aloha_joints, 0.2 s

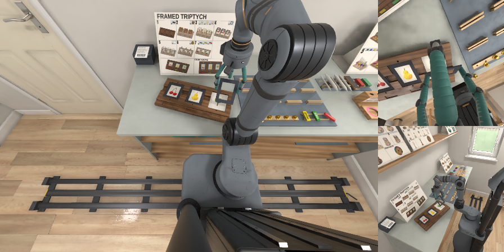R joints 6 -11 -3 106 -30 88 -34, 484 -12 99, 4 -7 -100, 26 -96 8, 105. Torso joints 549. Base. Camera 4 171 564, 46 1 -89, 3 -100 0
[0.103, -0.200, -0.044, 1.857, -0.529, 1.544, -0.598, 0.82, 0.549, 0.000, 0.000, 0.000]

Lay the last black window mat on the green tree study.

[0.059, -0.208, -0.026, 1.887, -0.516, 1.542, -0.539, 0.80, 0.549, 0.000, 0.000, 0.000]
